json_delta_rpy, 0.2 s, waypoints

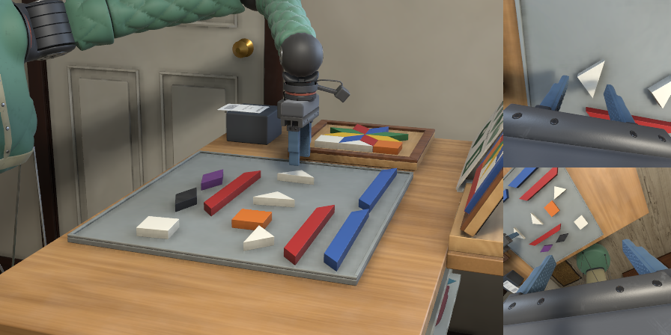R 775 -78 448, 0 0 -100, 0 -100 0, 110. L 764 353 64, 0 1 -100, 30 -95 -1, 59. Camera 1658 -902 508, -60 74 -29, 78 63 0

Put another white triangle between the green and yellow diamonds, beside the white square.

{"right": {"position": {"x": -0.1, "y": -0.1, "z": 0.2}, "rotation": {"roll": 0.1, "pitch": -0.1, "yaw": 0.0}}, "left": {"position": {"x": 0.1, "y": -1.1, "z": -0.9}, "rotation": {"roll": -0.6, "pitch": 0.0, "yaw": 0.0}}}
